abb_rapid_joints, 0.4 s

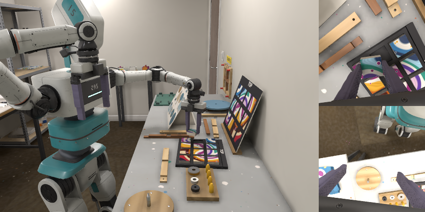R joints -19 133 58 115 -40 95 -123, 306 -212 368, 0 0 -100, 0 100 0, 128. L joints 85 57 -89 87 -92 87 111, 501 354 80, -1 -1 -100, 99 -16 -1, 50. Torso joints 389. Base. Camera 832 -865 633, -38 87 -31, 92 39 -4
T_ROB_R: MoveAbsJ [-19.2,133.4,58.2,115.1,-40.2,95.5,-122.8], vmax, fine, tool0;
T_ROB_R: g_MoveTo 128.0;
T_ROB_L: MoveAbsJ [84.6,57.1,-88.6,87.2,-91.9,86.9,110.7], vmax, fine, tool0;
T_ROB_L: g_MoveTo 50.1;
Set_torso [389.0];
Set_base [0.0,0.0,0.0];

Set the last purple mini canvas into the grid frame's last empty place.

T_ROB_L: MoveAbsJ [81.0,51.7,-88.7,78.6,-94.3,82.6,131.5], vmax, fine, tool0;
T_ROB_L: g_MoveTo 44.2;
